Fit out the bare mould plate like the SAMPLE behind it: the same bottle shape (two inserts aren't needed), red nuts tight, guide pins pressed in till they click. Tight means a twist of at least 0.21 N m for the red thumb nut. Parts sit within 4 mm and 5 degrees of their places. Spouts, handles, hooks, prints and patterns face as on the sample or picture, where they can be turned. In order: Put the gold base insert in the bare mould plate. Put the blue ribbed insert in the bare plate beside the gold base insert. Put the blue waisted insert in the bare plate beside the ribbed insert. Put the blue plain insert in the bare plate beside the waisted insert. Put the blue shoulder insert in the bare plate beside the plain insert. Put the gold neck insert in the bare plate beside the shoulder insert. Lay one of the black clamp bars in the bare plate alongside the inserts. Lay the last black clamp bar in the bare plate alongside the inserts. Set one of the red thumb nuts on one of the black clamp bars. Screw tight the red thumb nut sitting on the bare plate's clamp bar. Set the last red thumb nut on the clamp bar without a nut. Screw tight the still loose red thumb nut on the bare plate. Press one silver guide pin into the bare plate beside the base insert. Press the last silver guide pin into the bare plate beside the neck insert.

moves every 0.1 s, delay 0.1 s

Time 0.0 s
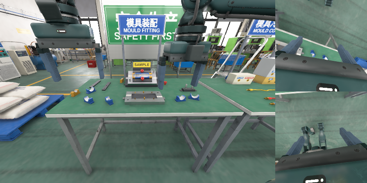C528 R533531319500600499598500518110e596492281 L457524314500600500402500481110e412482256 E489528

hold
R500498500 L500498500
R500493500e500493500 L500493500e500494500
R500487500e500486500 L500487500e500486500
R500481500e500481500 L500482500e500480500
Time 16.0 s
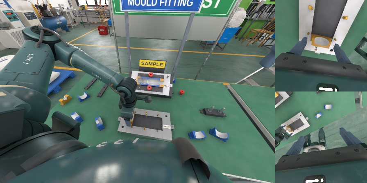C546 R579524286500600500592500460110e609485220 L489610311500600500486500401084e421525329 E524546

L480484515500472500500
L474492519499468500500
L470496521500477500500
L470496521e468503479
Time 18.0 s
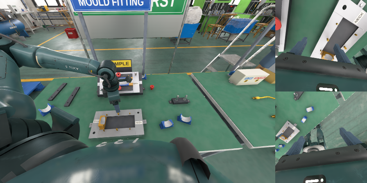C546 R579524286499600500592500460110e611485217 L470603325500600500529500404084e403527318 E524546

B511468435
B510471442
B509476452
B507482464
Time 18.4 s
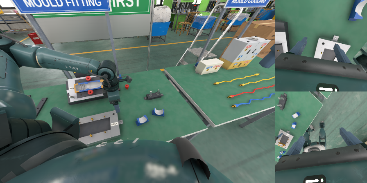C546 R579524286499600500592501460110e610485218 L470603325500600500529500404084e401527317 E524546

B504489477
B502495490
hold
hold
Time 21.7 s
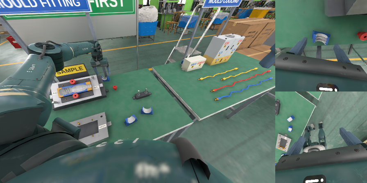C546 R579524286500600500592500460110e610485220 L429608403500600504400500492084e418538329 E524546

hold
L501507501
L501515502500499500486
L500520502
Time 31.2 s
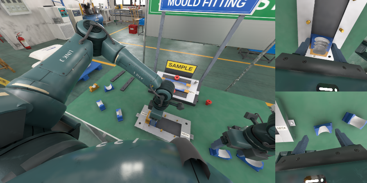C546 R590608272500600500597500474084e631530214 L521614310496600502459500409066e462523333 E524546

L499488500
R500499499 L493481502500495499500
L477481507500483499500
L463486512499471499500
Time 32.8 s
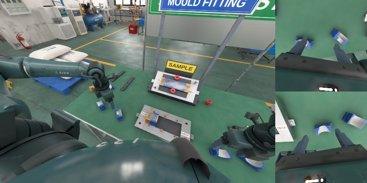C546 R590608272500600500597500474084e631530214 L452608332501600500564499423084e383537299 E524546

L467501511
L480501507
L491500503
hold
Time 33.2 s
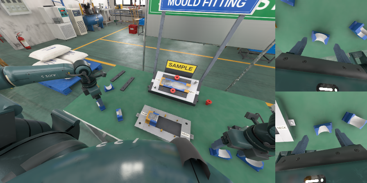C546 R590608272500600500597500474084e631530214 L439608336501600500564500423084e379540292 E524546

hold
hold
hold
L501507500499501501500
L502515501499502501486
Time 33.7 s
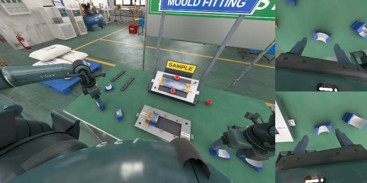C546 R590608272500600500597500474084e631530214 L439608336500600500563500423084e380539293 E524546

L502520501
L502520500500501500500
L501516499
L501511500500500500474
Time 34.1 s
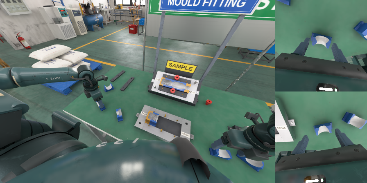C546 R590608272500600500597500474084e631530214 L440617336499600499562500421070e382539296 E524546

hold
hold
hold
L500500500
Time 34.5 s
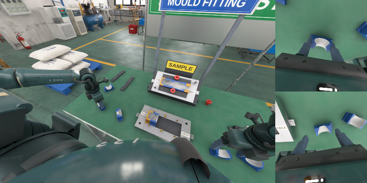C546 R590608272500600500597500474084e631530214 L440619336499600499562500422056e382539297 E524546

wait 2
L501490500500501500500
L503479499500503500500
L515471495500507500500
L528469490500510500500
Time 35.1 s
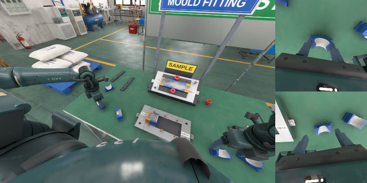C546 R590608272500600500597500474084e631530214 L441613336499600499559500420056e382538296 E524546

L542476486500513500500
L552486483500516500500
L557491481499518500500
L557492481499519500500
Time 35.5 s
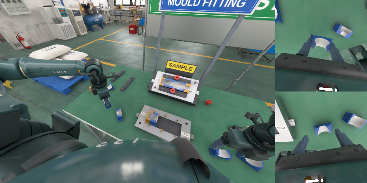C546 R590608272500600500597500474084e631530214 L460604329499600499541500409056e393533311 E524546

L557492481500520500500
L557492481500520499500e555487536
L557492481500520499500e557487531
L556492481500520499500e559489525
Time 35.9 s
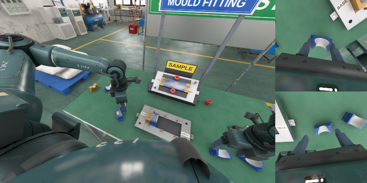C546 R590608272500600500597500474084e631530214 L485601321498600500512500401056e416528327 E524546

L556492481500520500500e561491520
L557491481500519500500e563492514
L557492481500518499500e561495508
L555494481500517499500e558498503
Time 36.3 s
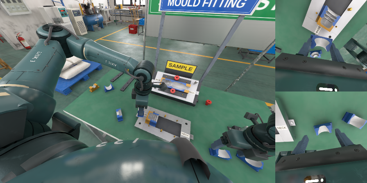C546 R590608272500600500597500474084e631530214 L509597313498600500483500402056e444525334 E524546

L548502483500515499500e553503499
L539512487500513500500e545509497
L523519493500509500500e527512498
L509519498500505499500e510512500
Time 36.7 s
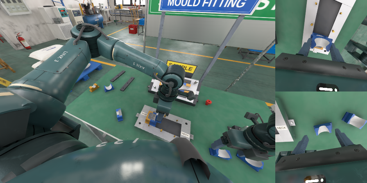C546 R590608272500600500597500474084e631530214 L529600307498600500462499407056e463528333 E524546

L501512500e503506500
hold
L500500500500500500500
hold
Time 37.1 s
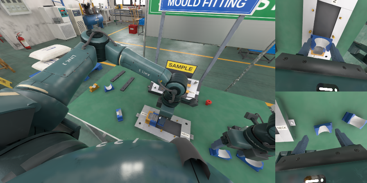C546 R590608272500600500597500474084e631530214 L530604306499600500460500409056e463529333 E524546

L499501500
L499508500
L498516500
L498518501
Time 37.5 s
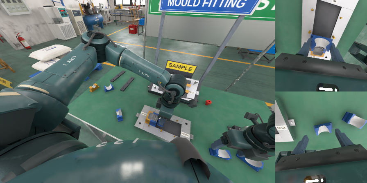C546 R590608272500600500597500474084e631530214 L529608306499600500460500409056e464531333 E524546

L499515501
L499512500
L499509500
L499506501
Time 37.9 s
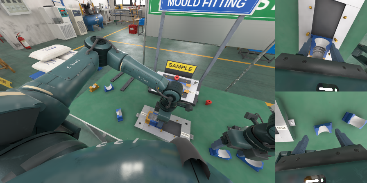C546 R590608272500600500597500474084e631530214 L529614307499600500460500409056e464534334 E524546

L498504501
L498502501
hold
hold
L499501500500500500510
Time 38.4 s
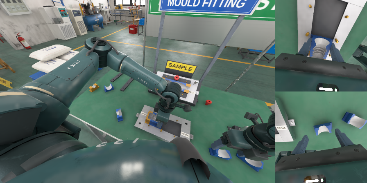C546 R590608272500600500597500474084e631530214 L528615307499600500460500409056e463535334 E524546

hold
hold
hold
L500495500500500500519
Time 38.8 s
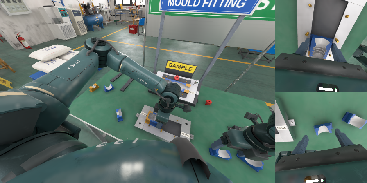C546 R590608272500600500597500474084e631530214 L528615307499600500460500409066e463535334 E524546

L500486500
L493480506500503500500
L482480516500508500500
L470486525500513500500
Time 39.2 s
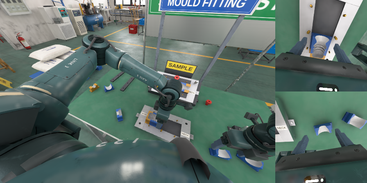C546 R590608272500600500597500474084e631530214 L526609309499600500456500410085e457531334 E524546

L461495532500518500500
L456501536500522500500
L455502537500524500500e450497494
L456501536500524500500e452498491
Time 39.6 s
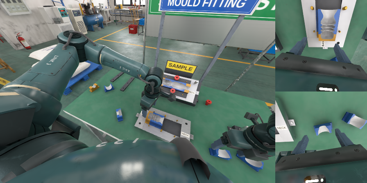C546 R590608272500600500597500474084e631530214 L509607323500600500433500426085e436530333 E524546

L456501536500523501500e454501489
L455502536500518501500e459502487
L456502537501511500500
L456501537501505500500
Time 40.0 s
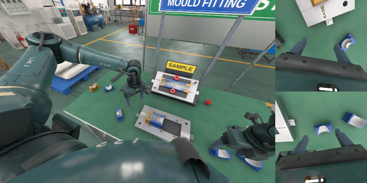C546 R590608272500600500597500474084e631530214 L490607338500600500414500448085e417531328 E524546

L455501537500502501500
L456501536
L456501536
L456501536
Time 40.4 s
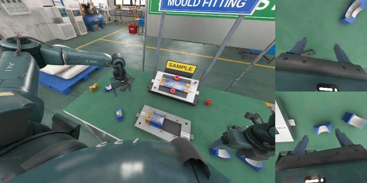C546 R590608272500600500597500474084e631530214 L470608354500600499413500451085e405533321 E524546

L456501536e485501489
L458501535e491499493
L462501532
L469501526
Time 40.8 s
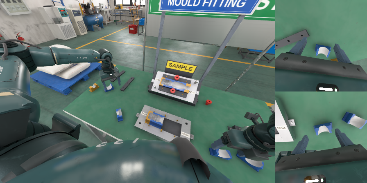C546 R590608272500600500597500474084e631530214 L452608369500600500413500451085e401534318 E524546

L477501518
L486500511
hold
L499500501
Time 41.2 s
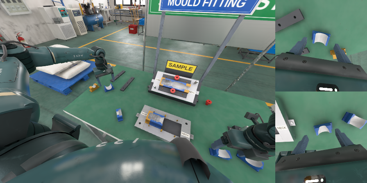C546 R590608272500600500597500474084e631530214 L443608376500600500413500451085e400534318 E524546

hold
hold
L501507500
L502515500501499500485
L501519500
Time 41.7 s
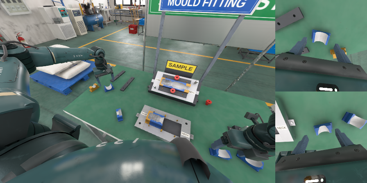C546 R590608272500600500597500474084e631530214 L443611376500600500413500451084e401535318 E524546

L501519500500499501500
L501516501
L501511501500500500475
L499505500
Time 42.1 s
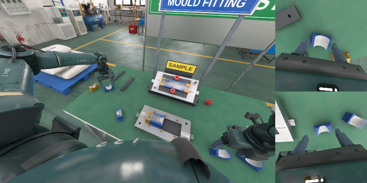C546 R590608272500600500597500474084e631530214 L444618376499600500414499450065e402537320 E524546

hold
hold
L500501500
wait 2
L505494496500499500500
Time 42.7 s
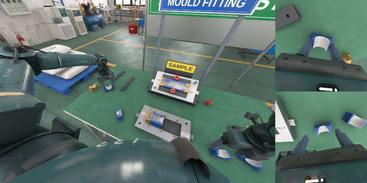C546 R590608272500600500597500474084e631530214 L443619376499600500414499450055e402537320 E524546

L512488490
L525486481501497500500
L536488472500495500500e502492501
L544489466500493500500e509491506
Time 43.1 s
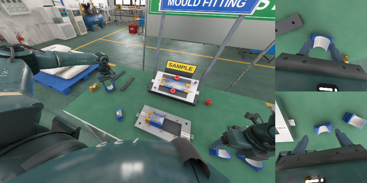C546 R590608272500600500597500474084e631530214 L449615372499600501415499448055e402536319 E524546

L547489464500492499500
L548490462500491499500
L548490462499490500500
L548490462499490500500
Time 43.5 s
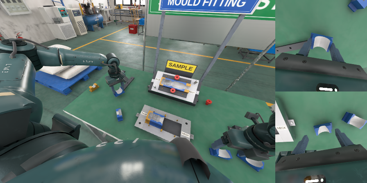C546 R590608272500600500597500474084e631530214 L471610354499600501423500437055e409532324 E524546

L548490462500490499500e530492515
L548490462500490499500e534490515
L548490462499489500500e540491515
L548490462499489500500e544492513
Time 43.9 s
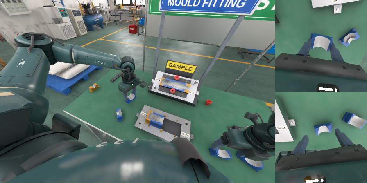C546 R590608272500600500597500474084e631530214 L492606338499600501433500426055e424529330 E524546

L548490462500489499500
L548490462500490499500
L548490462500490500500
L548490462500491500500
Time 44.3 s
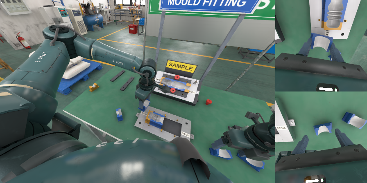C546 R590607272500600500597500474084e631530214 L513601322499600501445500416055e446526334 E524546

L547491462500491499500
L544495465500492499500
L538501470499494500500e545501492
L524510481499496500500e529503494
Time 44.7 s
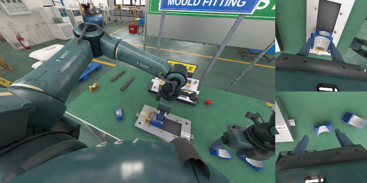C546 R590608272500600500597500474084e631530214 L533598306499600501456500410055e468525332 E524546

L510516492500497499500
L502513499
hold
hold
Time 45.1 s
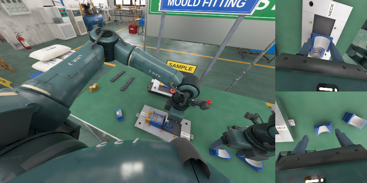C546 R590608272500600500597500474084e631530214 L537604303499600500459500409055e472528331 E524546

hold
R502507499500501499500 L498508501
R504514499500501499486 L497516502
R504518499 L497518502
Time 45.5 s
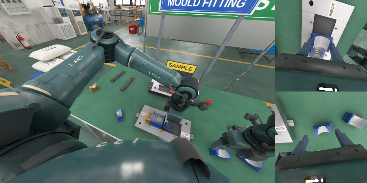C546 R590611271501600500596499473078e631531215 L537608303499600500459500409055e472530331 E524546

R503519499e501513500 L499515502
R502516499 L499512501
R501511499500501500475 L499509500
R500505500 L499507500
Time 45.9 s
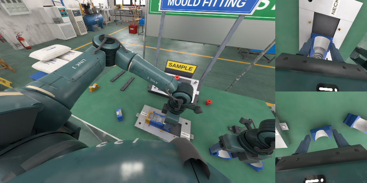C546 R591618271501600500596499473061e631535215 L536613304499600500459500409055e472533331 E524546

L498505501
hold
hold
hold
L499501501500500500511
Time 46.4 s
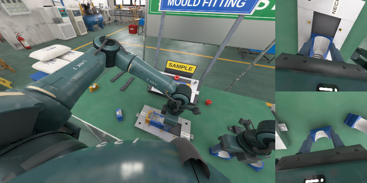C546 R591618271501600500596499472056e631535215 L536614304499600500459500409055e472534332 E524546

hold
hold
hold
R497497502500501500500 L498495501500500500518
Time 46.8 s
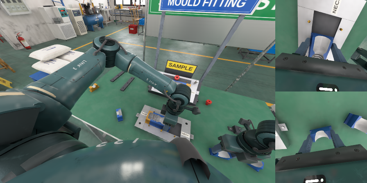C546 R591618271501600500596499472056e631535215 L536614304499600500459500409066e471534332 E524546

R493490505500505500500 L495487502500499500500
R483485511500514500500 L485484509500494500500
R470485517500526500500 L468483520501486501500
R460487521500536500500 L454486531502477501500
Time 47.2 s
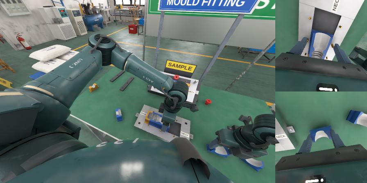C546 R584613276501600500588499452056e630533224 L529609308500600500468499405084e462531334 E524546

R460491523500541500500e488495549 L450496531501472501500e446491504
R463492522500543501500e485495546 L450497531500469501500e443493500
R464490522500544501500e483496542 L449497530500467500500e441496496
R463490521500544501500e481498540 L448497531500464500500e442498491
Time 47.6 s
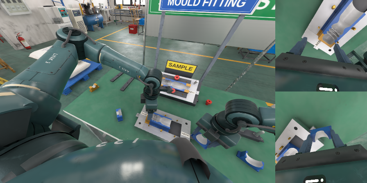C546 R568609286501600499543499410056e624532244 L507608321500600500513500401084e438528334 E524546

R463491522500544500500e480498539 L449497532500463500500e443499486
R464491522500543500500e475498538 L449497531500462501500e448501483
R463490521500540500500e474497535 L449497531500461501500e451502480
R468492519500533500500e476498529 L449497531500460500500e453503477
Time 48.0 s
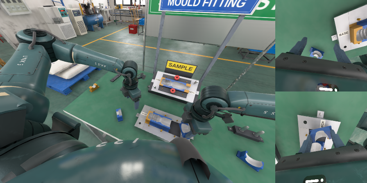C546 R552605295500600499482499402056e614530260 L485606334500600499565500424084e414528326 E524546

R476496515500523500500e480500522 L448496532500460500500
R485499509500513500500e488501513 L449496531500460501500
Re495500505 L449497531500459501500
R499500500501501501500 L449497531501460501500
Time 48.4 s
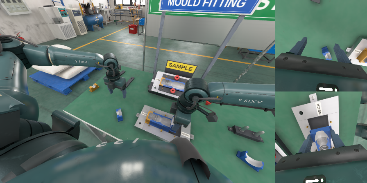C546 R544604300501600499460499408056e608531267 L463605348500600499597500476084e398531316 E524546

L449497531501461500500
R500500500500500500500 L449496532501462500500
L449497532500463501500
L449497531500465501500
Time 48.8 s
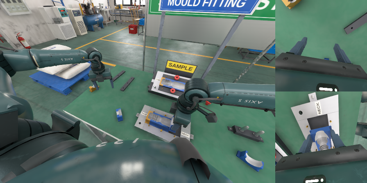C546 R544604300500600500460500409056e608530266 L440603361500600500594500534084e390534308 E524546

L449496531500467500500
L451498529500471500500
L456502527501475500500e502498502
L468509520501480501500
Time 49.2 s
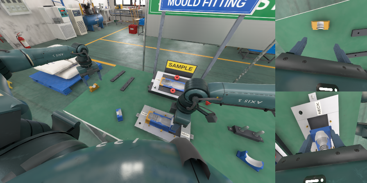C546 R544604300500600500460500409056e608530266 L419603373501600499570500571084e389534307 E524546

L483515511500487501500
L494515504500493501500
hold
hold
